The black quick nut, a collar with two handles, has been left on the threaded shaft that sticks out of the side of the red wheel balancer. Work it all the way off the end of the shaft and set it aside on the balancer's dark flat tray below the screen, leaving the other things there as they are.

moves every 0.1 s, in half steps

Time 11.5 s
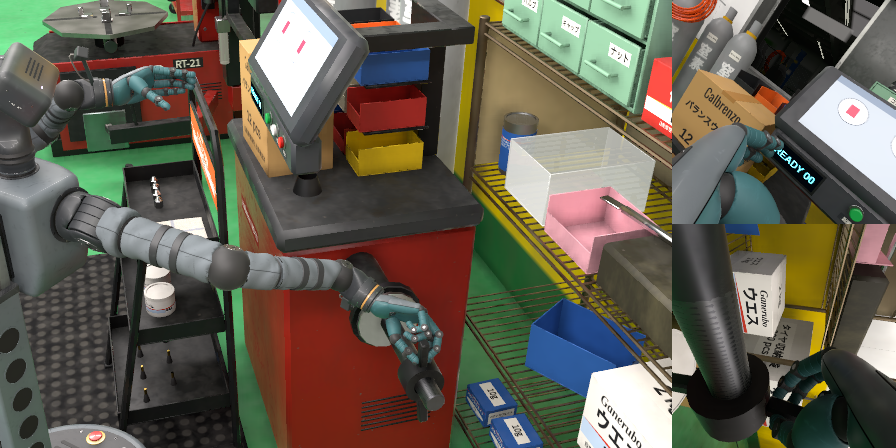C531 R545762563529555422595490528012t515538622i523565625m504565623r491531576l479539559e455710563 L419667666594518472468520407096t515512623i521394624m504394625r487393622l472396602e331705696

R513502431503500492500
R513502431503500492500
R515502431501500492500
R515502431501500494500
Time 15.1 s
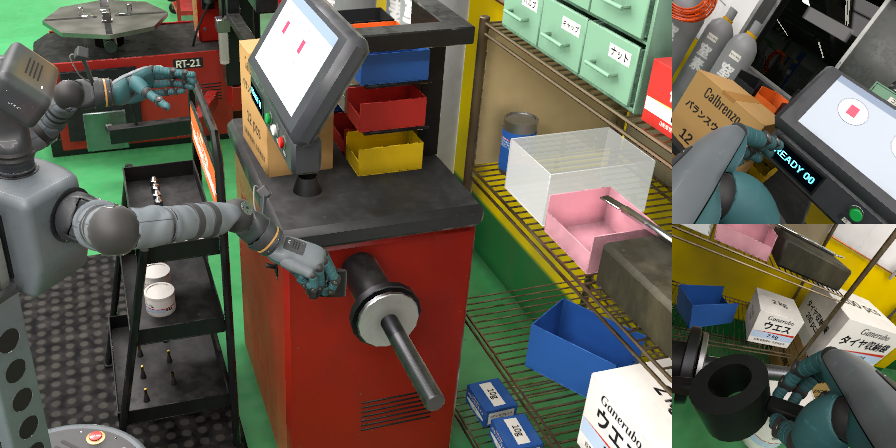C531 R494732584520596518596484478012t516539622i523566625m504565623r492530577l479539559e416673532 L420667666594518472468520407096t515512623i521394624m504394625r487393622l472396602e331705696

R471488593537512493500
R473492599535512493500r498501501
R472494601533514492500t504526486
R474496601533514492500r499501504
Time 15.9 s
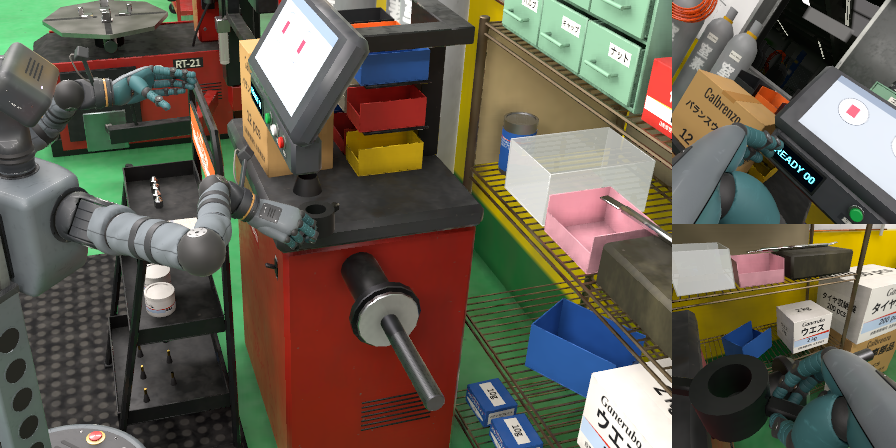C531 R485730631537577552588489454012t516539622i523566625m504566623r491530578l479539559e446693548 L420667666594519472468520407096t515512623i521394624m504394625r487393622l472396602e332705696

R486504591521510493500
R498506578512506498500
R509508568504502503500
R516508565501500504500
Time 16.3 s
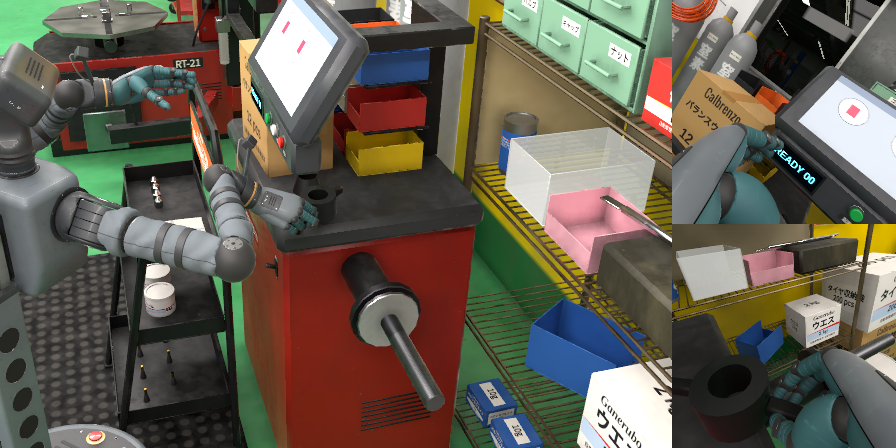C531 R486732648539574555586493450012t516539622i523566625m504566623r491530578l479539559e457709568 L420667666594518472468520407096t515512623i521394624m504394625r487393622l472396602e332705696

R516510563499500504500e511534568
R516510563499500504500e507526566
R516508561499498504500e504520563
R512508546499498506500
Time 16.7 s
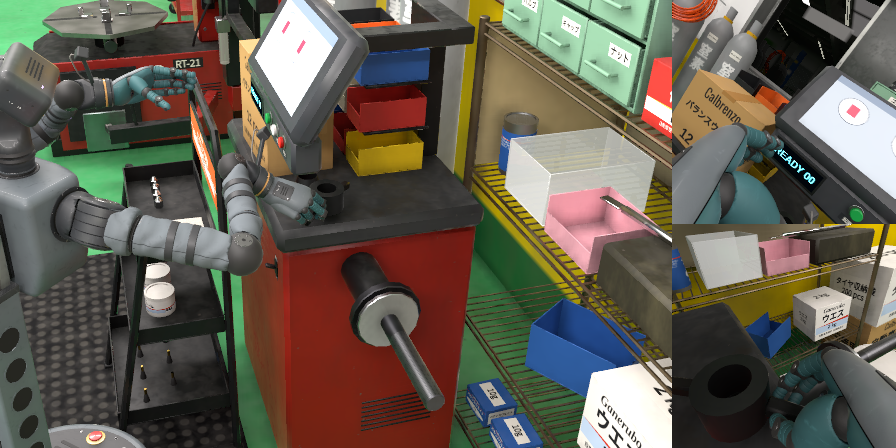C531 R491735662535577554586496450012t516539622i523566625m504566623r491530578l479539559e458716583 L420667666594518472468520407096t515512623i521394624m504394625r487393622l472396602e332705696

R506510529501500506500
R500510512501500504500
R499508504500500502500
R498508500500500502500
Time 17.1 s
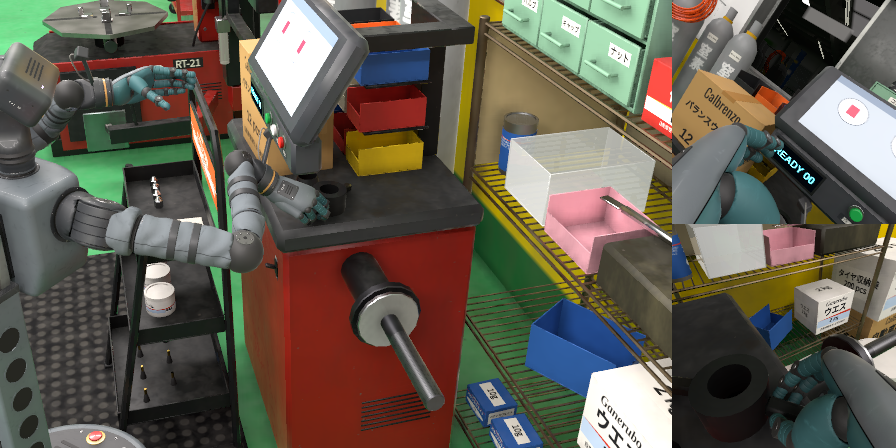C531 R491737664532579553586499450012t516539622i523566625m504566623r491530578l479539559e458717587 L419667666594518472468520407096t515512623i521394624m504394625r487393622l472396602e332705696

R498506500502500502500
hold
Rt506526486r500500497
Rr500500496
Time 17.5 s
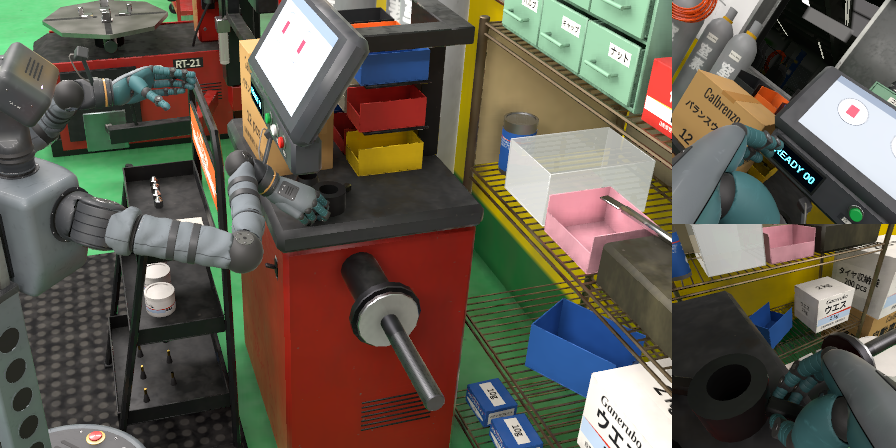C531 R491738665531579553586500450012t516538622i523565625m504566623r491531578l479539559e458717587 L419667666594518472468520407096t515512623i521394624m504394625r487393622l472396602e332705696

Rr500500495
R496504497t504521490i499490497m500490496r500500498
R496504497500500502500t501507497i500497499m500497499r500500501
R498502500t500499500i500501500m500501500r500500503
R498500500i500501500
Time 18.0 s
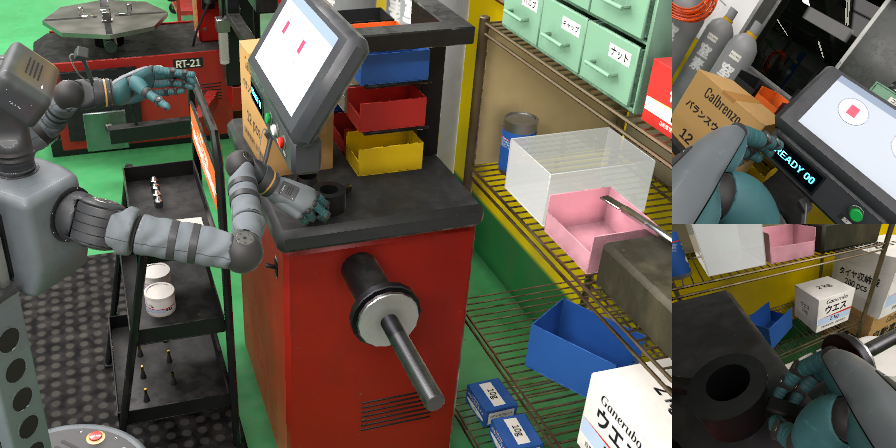C531 R491738665531579553586500450014t516537622i523566625m504566623r491530576l479539559e458717587 L419667666594518472468520407096t515512623i521394624m504394625r487393622l472396602e332705696

Rt500499500i500502500m500502500
R496498499t500499500i500503500m500502500
R496496497t500490501i500506500m500507501r500502497
R490494487501500496500t499481502i500512501m501514502r500506493
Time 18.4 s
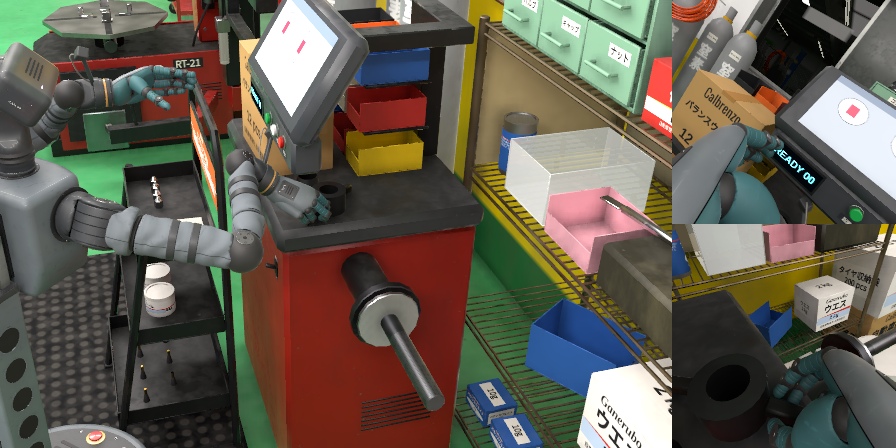C531 R491737664531579553586500450025t516531623i523571625m504572623r491532575l479539559e458717587 L420667666594518472468520407096t515512623i521394624m504394625r487393622l472396602e332705696

R483492474503500492500t499477502i500516501m502518502r499507492
R476490456504500488500t500481501i500514500m502516501
R471488444504500484500i500507500m502508501
R479488431504500486500t500494500m501502500r500502498
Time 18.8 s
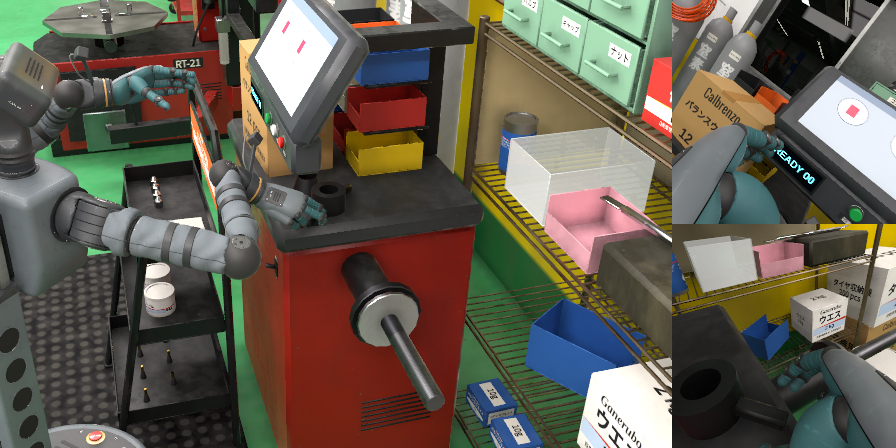C531 R486735654538574555586493450063t515509624i523586626m506589625r490538569l479539559e458715578 L419667666594518472468520407096t515512623i521394624m504394625r487393622l472396602e332705696

R492488422503500492500m500498500r500502498
R506488412501500494500r500502498
R515488405501500496500m500498500
R519488402
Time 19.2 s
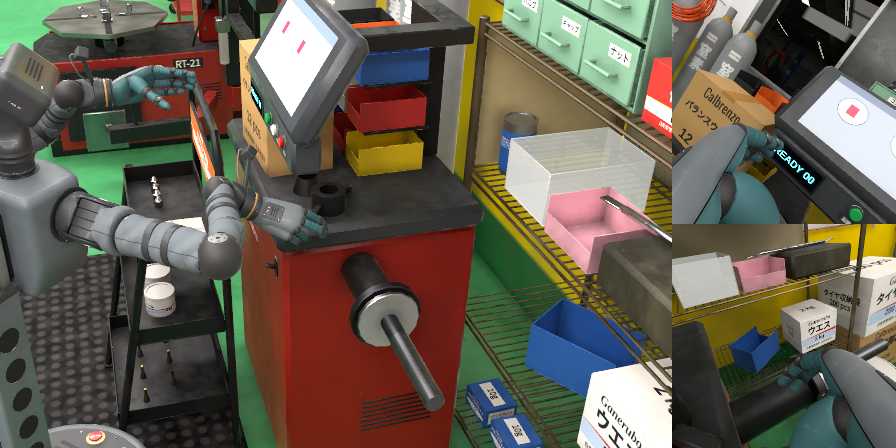C531 R489732634541571556586490450064t515507624i523586626m506587625r490540566l479539559e452701557 L420667666594518472468520407096t515512623i521394624m504394625r487393622l472396602e332705696

R521488404500500498500
R517490422
R509494445
R504496470
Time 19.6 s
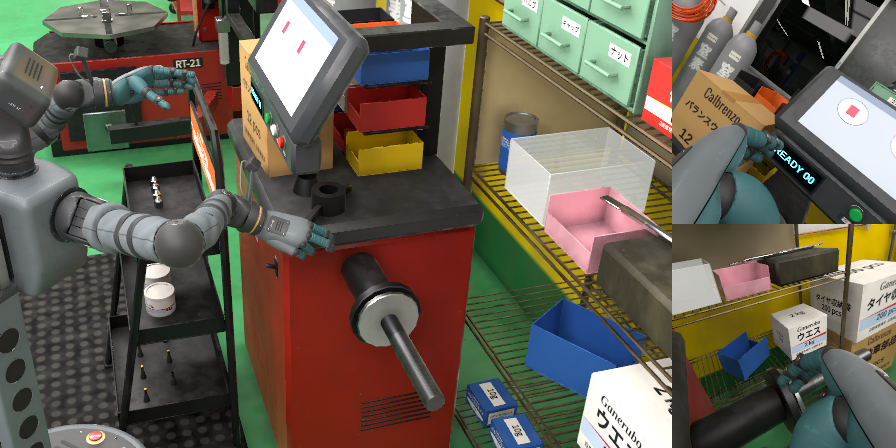C531 R492730620542571557586490450064t515507624i523586626m506586625r490540566l479539559e439685542 L419667666594518472468520407096t515512623i521394624m504394625r487393622l472396602e332705696

hold
hold
R498502500500500498500
hold
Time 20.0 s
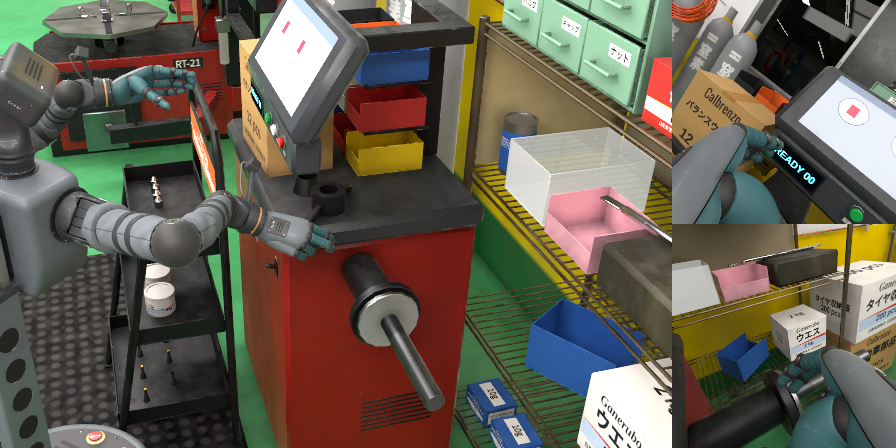C531 R492730619542571557586489450064t515507624i523586626m506586625r490540566l479539559e437684541 L419667666594518472468520407096t515512623i521394624m504394625r487393622l472396602e332705696

hold
R498500500
hold
hold
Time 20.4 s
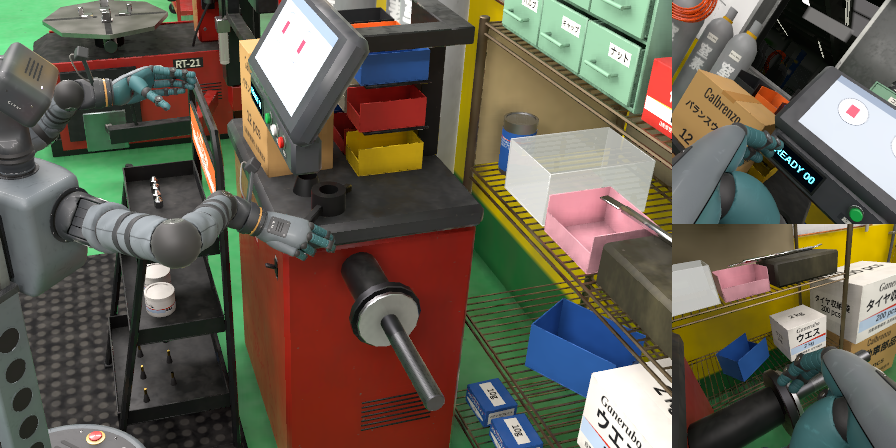C531 R492730619542571557586489450064t515507624i523586626m506586625r490540566l479539559e438684541 L419667666594518472468520407096t515512623i521394624m504394625r487393622l472396602e332705696

hold
hold
hold
hold
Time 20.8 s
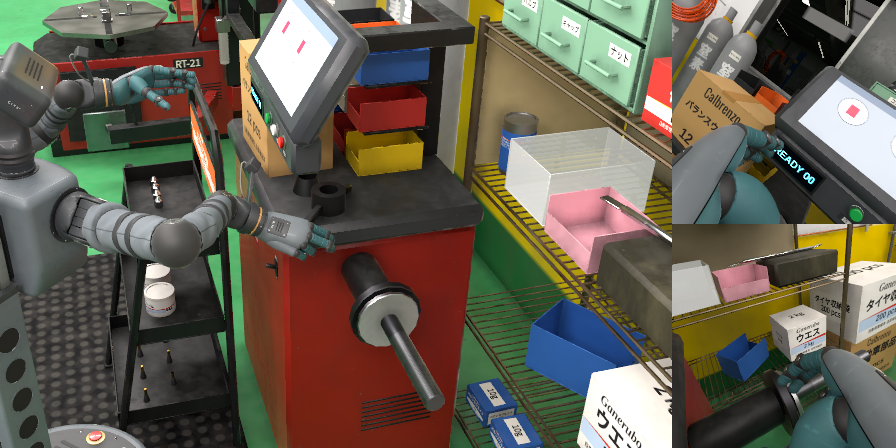C531 R492730619542571557586489450064t515507624i523586626m506586625r490540566l479539559e438684541 L419667666594518472468520407096t515512623i521394624m504394625r487393622l472396602e332705696

done
